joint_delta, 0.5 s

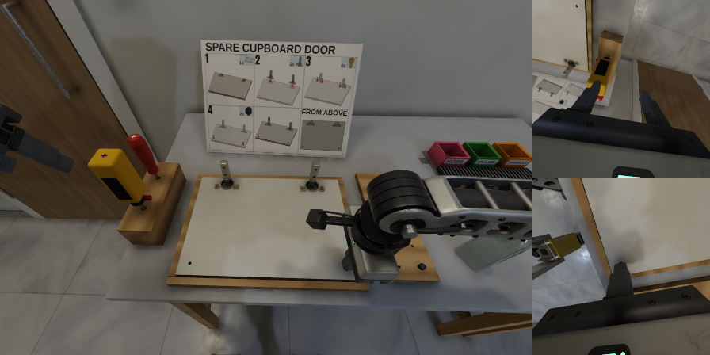R joints 61 52 -88 137 -117 89 -3, 266 -158 890, 0 0 -100, 100 -2 0, 0. L joints 123 90 -98 139 -86 93 -131, 325 315 1104, 35 0 -94, 0 100 0, 70. Torso joints 452. Base. Head 0 50. Camera 117 0 1321, 64 0 -77, 0 -100 0

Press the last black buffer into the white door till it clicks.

R512669535528552457366516 L499501500500499500500500 B500500500
